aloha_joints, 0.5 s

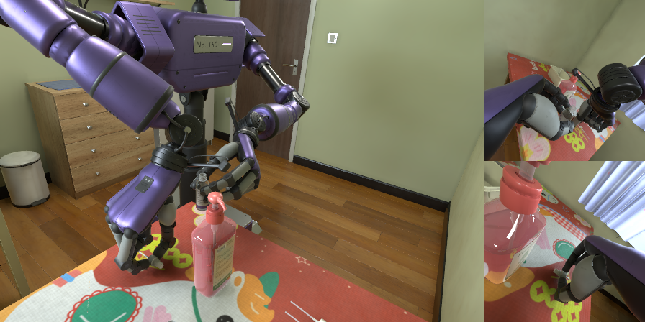R joints -45 118 18 116 64 -78 143, 591 -731 17, 1 0 -100, 1 -100 0, 4, tips 29 59 196, 31 103 198, 11 75 114, -17 71 101, -38 71 92. L joints 63 -9 -85 81 16 -31 120, 591 -537 144, -25 -89 -39, -96 27 0, 33, tips 26 -52 217, 41 -110 219, 11 -112 219, -17 -74 101, -38 -72 92. Torso joints 399. Camera 1062 -1044 553, -51 75 -42, 81 59 6
[1.105, -0.163, -1.479, 1.414, 0.274, -0.538, 2.093, 0.19, 0.026, -0.052, 0.217, 0.041, -0.110, 0.219, 0.011, -0.112, 0.219, -0.017, -0.074, 0.101, -0.038, -0.072, 0.092, -0.784, 2.052, 0.318, 2.018, 1.120, -1.369, 2.495, 0.02, 0.029, 0.059, 0.196, 0.031, 0.103, 0.198, 0.011, 0.075, 0.114, -0.017, 0.071, 0.101, -0.038, 0.071, 0.092, 0.399]

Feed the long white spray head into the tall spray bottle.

[1.106, -0.162, -1.479, 1.414, 0.276, -0.539, 2.094, 0.10, 0.026, -0.058, 0.216, 0.041, -0.109, 0.219, 0.011, -0.109, 0.218, -0.017, -0.075, 0.101, -0.038, -0.072, 0.091, -0.468, 1.821, 0.277, 2.178, 1.039, -1.411, 2.342, 0.00, 0.030, 0.064, 0.194, 0.032, 0.098, 0.197, 0.011, 0.079, 0.109, -0.018, 0.075, 0.097, -0.038, 0.072, 0.089, 0.399]
